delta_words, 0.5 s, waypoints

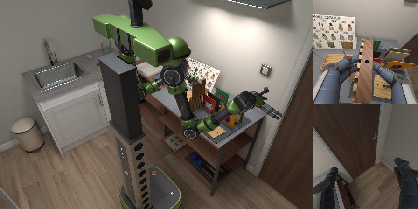R 581 772 910, 86 50 5, 5 0 -100, 126, tips 0 -75 146, 12 74 147, -12 74 147. L 304 989 1498, 60 65 46, 61 -1 -79, 23, tips 0 19 144, 12 -21 146, -12 -21 147. Base. Camera 1331, -2 63 78, 100 4 0

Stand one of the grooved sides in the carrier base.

R up 1 L right 12 up 44 away 157 ccw 5 close 15t500471484i500527488m500527488
